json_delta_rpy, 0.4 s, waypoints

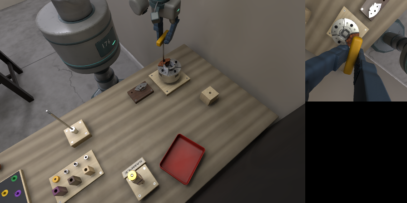R 481 -16 206, -1 1 -100, -100 5 1, 16. Base. Camera 722 -476 621, -29 42 -86, 88 47 -7

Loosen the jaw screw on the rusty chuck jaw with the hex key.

{"arm": {"position": {"x": 3.5, "y": 6.6, "z": -0.2}, "rotation": {"roll": 0.3, "pitch": 0.1, "yaw": -50.7}, "grip": 0.00}, "base": {"forward": 0.9, "left": -0.5, "turn_left": 0.0}}
